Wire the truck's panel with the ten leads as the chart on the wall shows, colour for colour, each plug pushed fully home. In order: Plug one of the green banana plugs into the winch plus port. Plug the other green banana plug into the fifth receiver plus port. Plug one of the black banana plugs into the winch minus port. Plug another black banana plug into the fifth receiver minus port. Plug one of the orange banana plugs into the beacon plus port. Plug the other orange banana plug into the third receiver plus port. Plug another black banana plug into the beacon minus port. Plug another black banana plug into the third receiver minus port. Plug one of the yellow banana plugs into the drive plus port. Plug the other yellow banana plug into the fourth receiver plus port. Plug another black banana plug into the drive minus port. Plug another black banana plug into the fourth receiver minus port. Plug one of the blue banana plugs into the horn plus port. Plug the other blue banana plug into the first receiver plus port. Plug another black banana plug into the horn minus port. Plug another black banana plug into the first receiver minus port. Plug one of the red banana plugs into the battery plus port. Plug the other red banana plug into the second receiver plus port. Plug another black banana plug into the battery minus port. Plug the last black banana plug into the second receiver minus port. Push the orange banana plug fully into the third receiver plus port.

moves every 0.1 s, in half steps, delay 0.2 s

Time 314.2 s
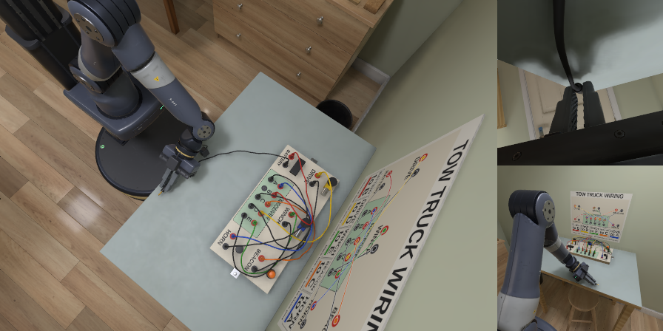C571 R449699295450556435579499439010e441594357

R560410490504520474500
R564408489504520472500
R564408489504520470500
R562408489504522470500
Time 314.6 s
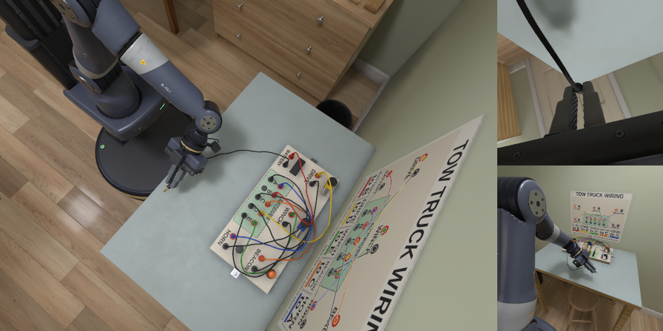C571 R459681294452565441571490431010e433588362

R564408489502522470500
R566410489501520468500
R568412490499520464500
R574422489496520457500
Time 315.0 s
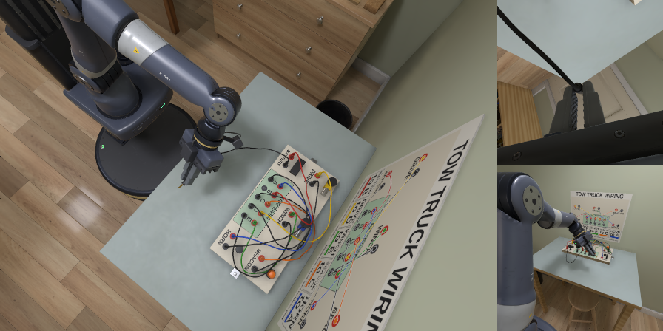C571 R474661292459577451555478420010e430587363

R581430487491522448500
R587440486492522444500
R591450485492520440500
R597458484493520438500
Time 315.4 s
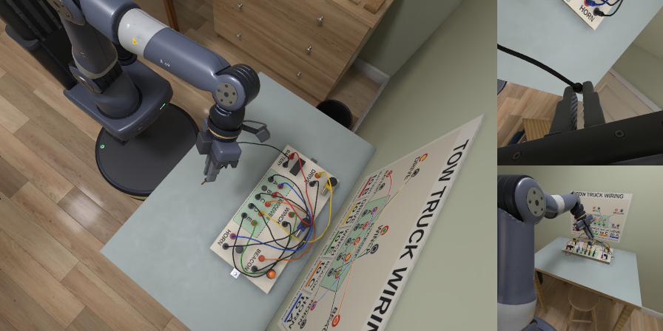C571 R490643289478586453532461414010e432588362

R599464484493518438500
R603468485495516437500
R603470485495516435500
R601470484495514435500
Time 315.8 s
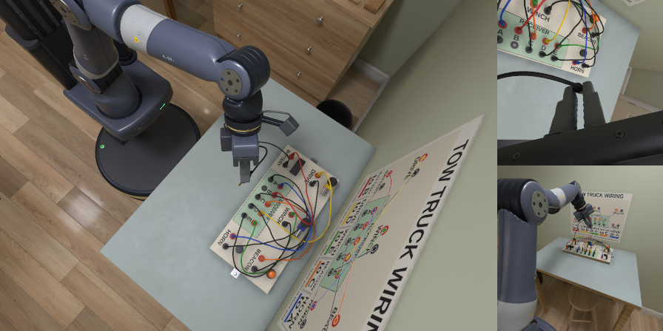C571 R511634286510586450498450414010e434589360

R599470484499512439500
R602468482504512444500
R599472484509510451500
R590486493511510451500
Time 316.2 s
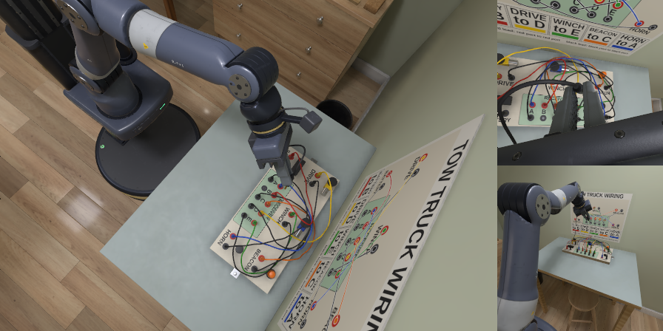C571 R534627282541573445466457417010e438591359

R568502502513512451500
R515536520511510465500
R460570537511506481500
R429582544515504494500
